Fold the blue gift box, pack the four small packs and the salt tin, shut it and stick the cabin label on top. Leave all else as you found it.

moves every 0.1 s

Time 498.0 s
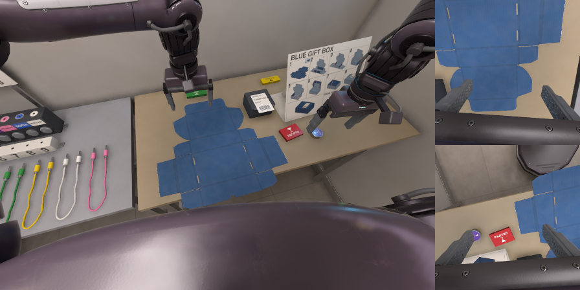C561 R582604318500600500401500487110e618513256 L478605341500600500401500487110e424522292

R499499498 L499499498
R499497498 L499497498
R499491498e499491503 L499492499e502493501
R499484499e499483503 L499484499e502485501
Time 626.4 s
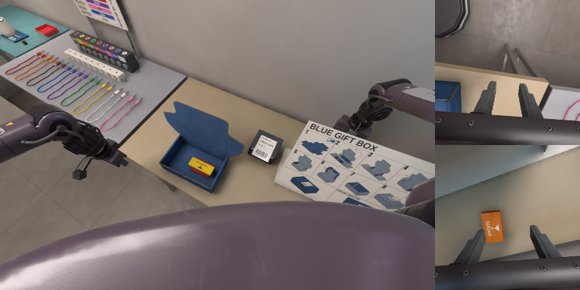C561 R637665341500600500423500564070e618556280 L405651310494599514408489537035e371557243

R535505481
R519503490
hold
hold
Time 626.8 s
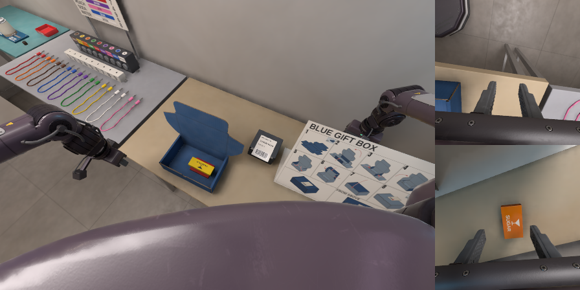C561 R644666338500600500423500564070e619557278 L405650310494599514408489537035e371557243

R498498499
R499500499
R497508501
R494517503500499500500
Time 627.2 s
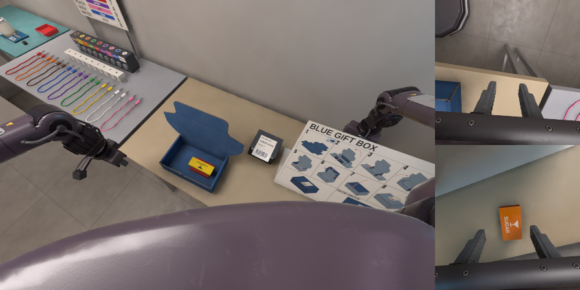C561 R643668339500600500423500564070e618558279 L405650310494599514408489537035e371557243

R495522504
R496524503
R498520500
R499514499
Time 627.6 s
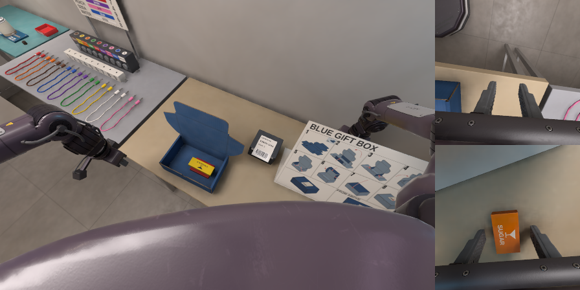C561 R642678340500600500423500564070e614564284 L405651310494599514408489537035e371557242

R500506498
hold
R499499499
R499499499500500500460
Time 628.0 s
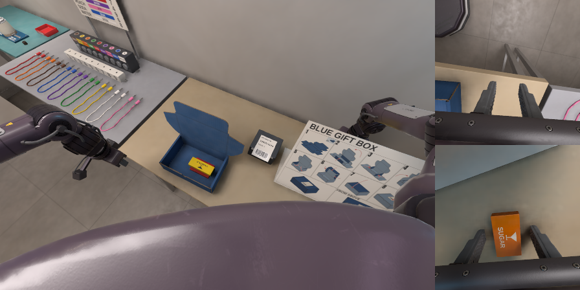C561 R642680340500600500423500564070e613566285 L405650310494599514408489537035e371557243

R499499499500500500460
R499499499500500499460
R499499499500500499460
R499498498500500500460
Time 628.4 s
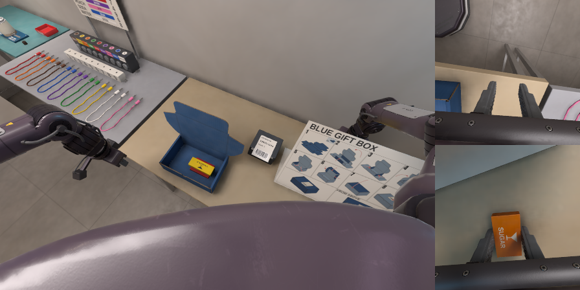C561 R642680340501600500423501564039e613566285 L405651310494599514408489537035e371557243

R499498498500500500490
R499498499500500500490
R499499499500500500490
hold
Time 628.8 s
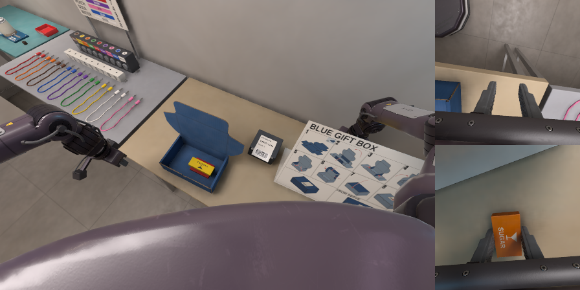C561 R642680340500600500423501564039e613566285 L405651310494599514408489537035e371557243

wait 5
R499498499
R498497498
hold
hold
